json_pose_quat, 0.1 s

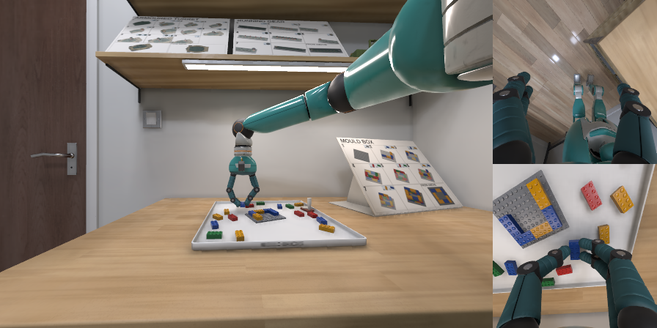R 541 -441 39, 1 0 -100, 70 71 1, 12, tips 0 -15 145, 12 14 146, -12 14 147. L 470 156 219, 0 0 -100, 0 -100 0, 126, tips 0 75 145, 12 -74 147, -12 -74 147. Base. Head -46 0. Camera 158 -65 160, 70 -72 0, -72 -70 0
{"right": {"position": [0.541, -0.441, 0.039], "rotation": [0.004, 0.381, 0.925, 0.004], "gripper": 0.012, "thumb": [0.000, -0.015, 0.145], "index": [0.012, 0.014, 0.146], "middle": [-0.012, 0.014, 0.147]}, "left": {"position": [0.470, 0.156, 0.219], "rotation": [0.000, 1.000, 0.000, 0.000], "gripper": 0.126, "thumb": [0.000, 0.075, 0.145], "index": [0.012, -0.074, 0.147], "middle": [-0.012, -0.074, 0.147]}, "base": [0.000, 0.000, 0.000], "head": [-0.800, -0.001]}

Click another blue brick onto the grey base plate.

{"right": {"position": [0.523, -0.441, 0.040], "rotation": [-0.001, 0.223, 0.975, 0.006], "gripper": 0.000, "thumb": [0.000, -0.009, 0.143], "index": [0.012, 0.009, 0.145], "middle": [-0.012, 0.009, 0.145]}, "head": [-0.798, -0.001]}
